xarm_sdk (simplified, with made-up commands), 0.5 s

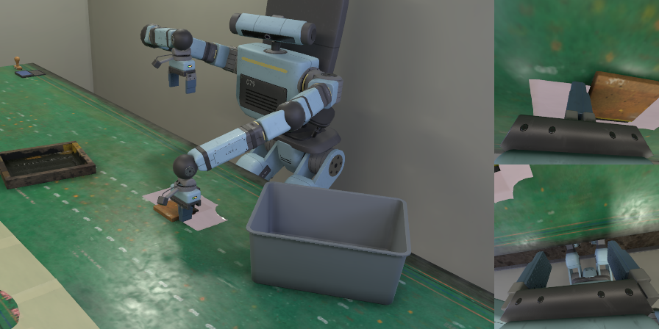R 561 15 320, 0 0 -100, 0 -100 0, 94. L 814 385 21, 0 0 -100, 0 -100 0, 0. Camera 1737 1651 896, -62 -67 -40, -74 67 5
right.set_servo_cartesian([560.9, 15.1, 320.0, -180.0, 0.0, 0.1])
right.set_gripper_position(850)
left.set_servo_cartesian([814.1, 384.9, 20.8, -179.9, 0.2, 0.2])
left.set_gripper_position(0)

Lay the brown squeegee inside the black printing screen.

left.set_servo_cartesian([815.3, 385.9, 10.0, -179.9, 0.2, 0.1])
